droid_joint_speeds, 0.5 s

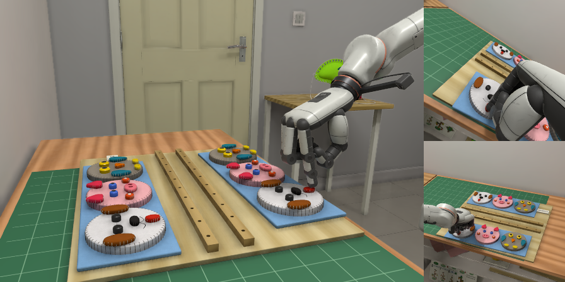R joints 28 -12 136 47 36 -80, 506 -92 57, 11 14 -99, 99 3 11, 0, tips 30 63 114, 25 64 176, 9 62 105, -14 57 94, -32 55 85. Torso joints 270. Base. Camera 909 497 321, -30 -92 -26, -95 31 1

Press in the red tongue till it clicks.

[-0.02, -0.05, -0.13, -0.26, 0.11, 0.25, 1.00, 0.000, 0.000, 0.000, -0.003, 0.015, 0.003, 0.000, 0.000, 0.000, 0.000, 0.000, 0.000, 0.000, 0.000, 0.000, 0.001, 0.000, 0.000, 0.000]
